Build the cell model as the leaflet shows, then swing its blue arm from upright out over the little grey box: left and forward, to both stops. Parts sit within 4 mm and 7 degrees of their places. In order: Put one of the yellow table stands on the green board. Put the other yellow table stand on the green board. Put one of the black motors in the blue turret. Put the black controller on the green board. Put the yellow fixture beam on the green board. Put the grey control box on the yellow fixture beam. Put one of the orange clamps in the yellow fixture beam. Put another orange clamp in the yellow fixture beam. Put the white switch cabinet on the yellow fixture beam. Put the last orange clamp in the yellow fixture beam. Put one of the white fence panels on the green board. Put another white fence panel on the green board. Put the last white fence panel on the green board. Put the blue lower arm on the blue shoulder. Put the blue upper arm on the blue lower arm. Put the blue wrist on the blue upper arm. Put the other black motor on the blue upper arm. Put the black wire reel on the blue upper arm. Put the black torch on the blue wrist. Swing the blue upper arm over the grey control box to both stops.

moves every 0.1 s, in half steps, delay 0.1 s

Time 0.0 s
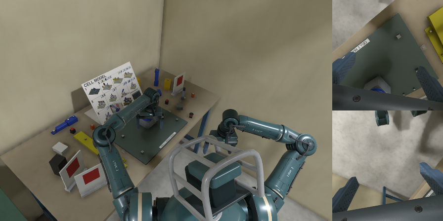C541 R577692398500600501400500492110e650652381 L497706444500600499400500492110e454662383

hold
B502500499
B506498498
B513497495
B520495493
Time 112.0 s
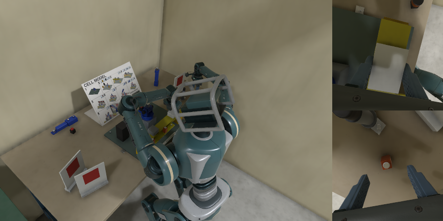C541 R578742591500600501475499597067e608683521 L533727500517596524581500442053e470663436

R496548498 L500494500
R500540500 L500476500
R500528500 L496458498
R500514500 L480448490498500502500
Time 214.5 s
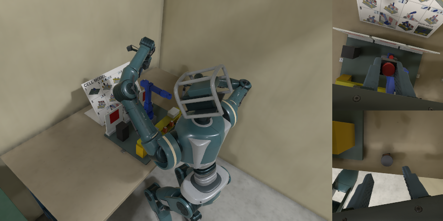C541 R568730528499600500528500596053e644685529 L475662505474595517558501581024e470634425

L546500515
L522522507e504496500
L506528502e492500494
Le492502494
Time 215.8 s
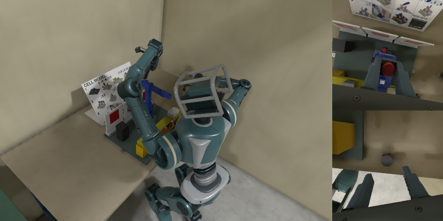C541 R568730528499600500528500596053e644685529 L483667508475595519559499581024e474633428

L500510500
L500512500
L500512500
L500512500
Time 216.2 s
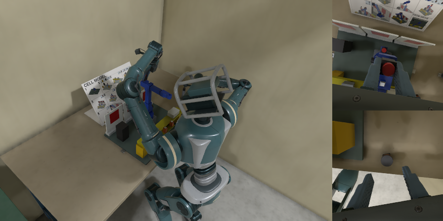C541 R568730528499600500528500596053e644685529 L483669508475595519559499581024e473633428

L500512500
L500512502
L500508500
L500504500
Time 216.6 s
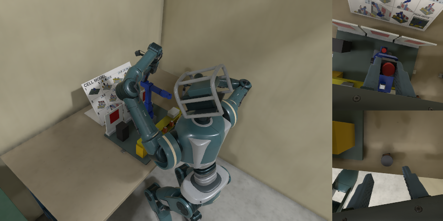C541 R568730528499600500528500596053e644685529 L483672508475595519559499581024e472634428

hold
hold
R500518500500500500505 L500502500500500500521
R502534500
R502546500
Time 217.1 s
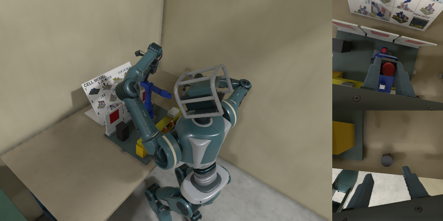C541 R568732528499600500528500596054e644685529 L483672508475595519559499581024e472634428

R502544500502502500500 L500496500
R502530500 L500478500
L498458498
L492446490498502498500
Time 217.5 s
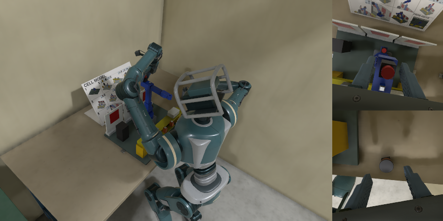C541 R569740529500600501529499596058e645687529 L483670508475595519559499581045e472633428

L481446478496500496500
L459462455494500492500
L440482435492500490500
L428500422488500486500
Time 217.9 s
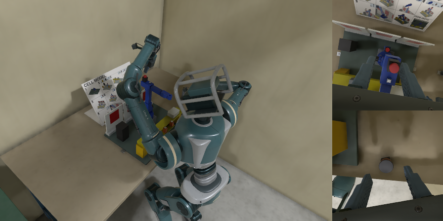C541 R569740529499600501529499596058e645687529 L479660503478596517559499581045e472632425

L428508418486500484500e449516441
L428514418486500484500e451518441
L428514418486500484500e459516439
L428520420486500486500e467514441
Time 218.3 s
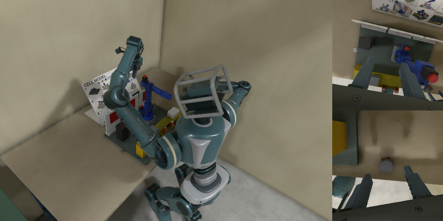C541 R569740529499600501529499596058e645688529 L464661486489599509559499581045e461635412

L434526424488500486500e467520443
L451534443490500490500
L467540463494500494500
L484528484496500498500
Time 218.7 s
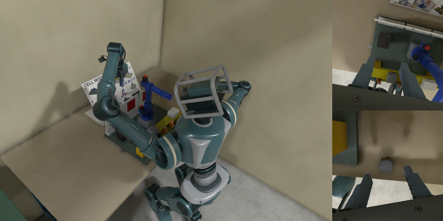C541 R569740528499600501529499596058e645688529 L450666471499600501559500581045e454640401

hold
hold
hold
L500498500
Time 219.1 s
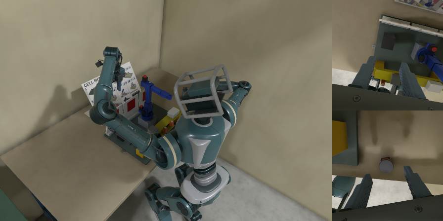C541 R569740529499600501529499596058e645688529 L448670469501600499559500581045e452642399

R500492500e500486500 L500492500e500490500
R500478500e500472500 L500478500e500478498
R498464500e500460500 L500464500e500464500
R500454500e500456500 L500452500e502456500
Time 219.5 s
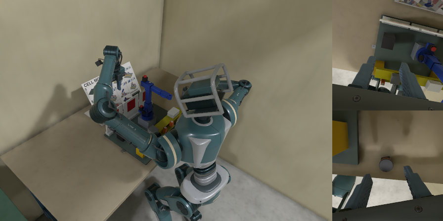C541 R569738529499600501529499596058e645685529 L448668469500600499559500581045e452639399

R500444500e500452500 L500444500e504450502
R500448500e500454500 L500448500e502452502
R500452500e500454500 L500454500e500454500
R500454500e500454500 L500456500e500456500
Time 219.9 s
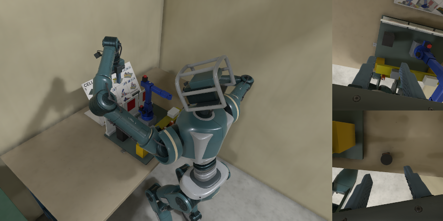C541 R569728529499600501529499596058e645675529 L448658469500600499559500581045e452629399

R500458500e500456500 L500458500e500458500
R500460500e500458500 L500458500e500458500
R500458500e500458500 L500458500e500458500
R500458500e500458500 L500458500e500458500
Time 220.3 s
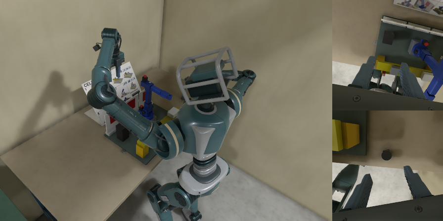C541 R569719529499600501529499596058e645666529 L448649469500600499559500581045e452620399

R500464500e500460500 L500464500e498460498
R500474500e500464500 L500474500e496464496
Re500480500
R500498500 L500498500
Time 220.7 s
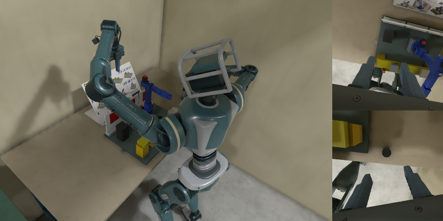C541 R569710529499600501529499596058e644657529 L448640469500600499559500581045e452612399

hold
hold
hold
R500522500
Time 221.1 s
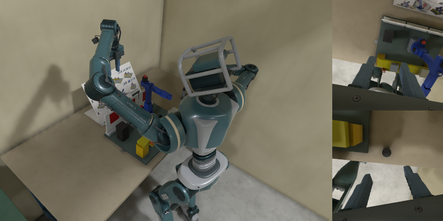C541 R569710529499600501529499596058e645657529 L448640469500600499559500581045e452611399

R500548500
R500578498
R500596498
R500604496
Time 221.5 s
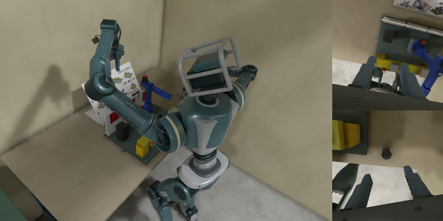C541 R569720529500600501529499596058e644659529 L448640469500600499559500581045e452611399

R500596496
R500574498
R500550500e488508508
R500524500e492496506
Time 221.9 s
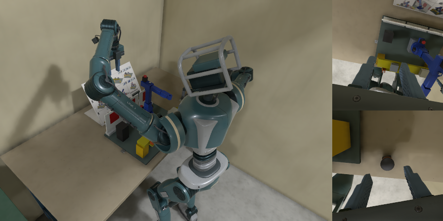C541 R568739528500600501529499596058e641663531 L448640469500600499559500581045e452611399

R500506500e500498500
Re502498500
hold
hold
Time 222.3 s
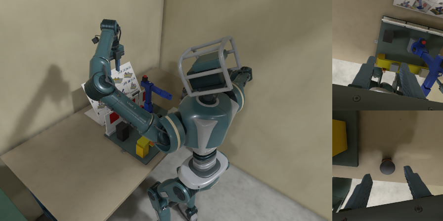C541 R568743528499600501529499596058e640663532 L448640469500600499559500581045e452611399

R498518500498502500500
R498538500498504500500
R498548500500504500500
R500546500500502500500
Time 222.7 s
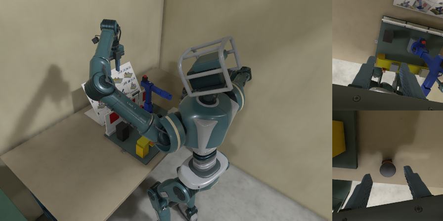C541 R568746528499600500530500595058e639664533 L448640469500600499559500581045e452611399

R500536500
R500524500
R500512500
hold
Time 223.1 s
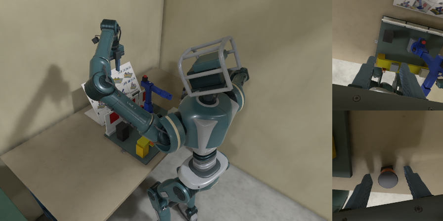C541 R568754528500600500531500595058e636666534 L448640469500600499559500581045e452611399

hold
R500500500
R500500500500500500470
hold
hold
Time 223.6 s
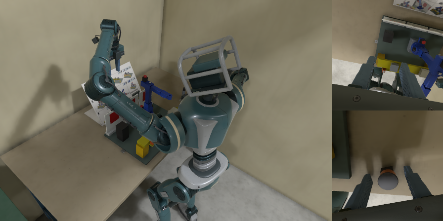C541 R568755528499600500531500595053e636667534 L448640469500600499559500581045e452611399

hold
hold
hold
R500496500
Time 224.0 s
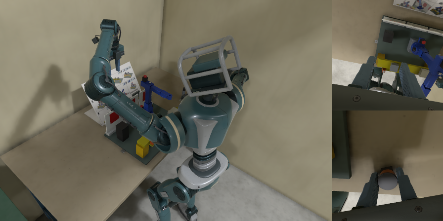C541 R568755528499600500531500595031e636667534 L448640469500600499559500581045e452611399

R500480500500500500496
R496458498500502500500
R488432492
R480412484500504500500
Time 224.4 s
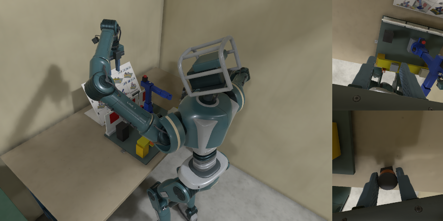C541 R568749528499600500532500595031e637666534 L448640469500600499559500581045e452611399

R475402475500504500500
R471402471500506500500
R467404469500506500500e472468513
R465404469500506500500e466460517
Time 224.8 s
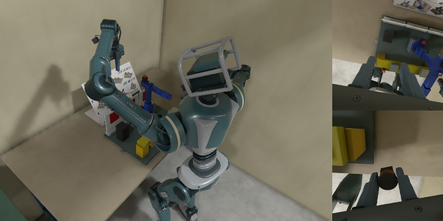C541 R562728522499600501535500594031e637661534 L448640469500600499559500581045e452611399

R463402469500506500500e458458517
R465404467498508500500e458458515
R465404467498508498500e452454513
R465402469500508500500
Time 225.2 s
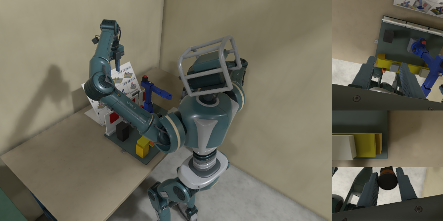C541 R555708516499600501540500592031e629653537 L448640469500600499559501581045e452611398

R465404469500508500500
R465404469500508500500
R463406469500508500500
R461406469500508500500e446438493
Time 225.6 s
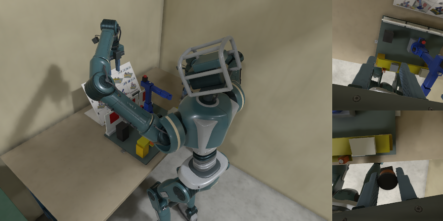C541 R548687509499600501545500589031e619642538 L448640469500600499559500581045e452611399

R455406471500508500500e442438489
R449410473500508500500e438440485
R441416475500508500500e432444480
R430422478500506500500e429448476
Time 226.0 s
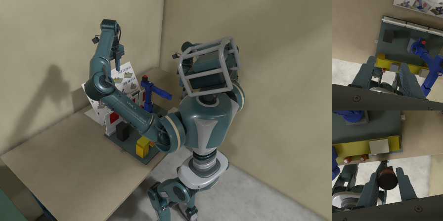C541 R540670503499600501549499587031e606629536 L448640469500600499559501581045e452611399

R420434482500506500500
R410448488500508500500
R400468498500508502500
R394486504500506502500
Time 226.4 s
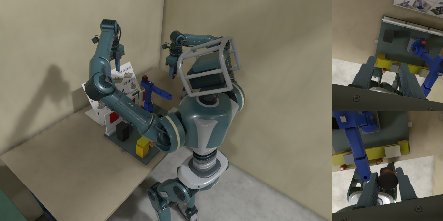C541 R521655498500600501555499584031e590620531 L448640469500600499559501581045e452611399

R394500508500504502500
R396510510500504502500
R410524510502504502500
R428536508502504500500
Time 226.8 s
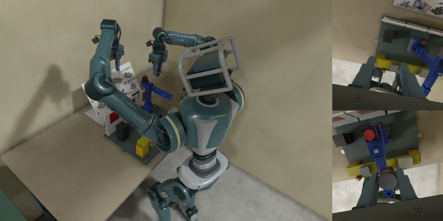C541 R499655499499600500557500582031e571619524 L448640469500600499559500581045e452611399

R458540505
R484538504
R498524502500500502500
hold
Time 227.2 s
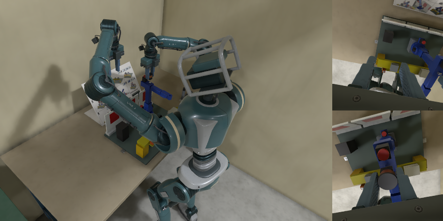C541 R491662500499600501559499581031e562622522 L448640469500600499559500581045e452611399

hold
hold
R502502500502500502500
R504506500502500504500
R504508498502500504500
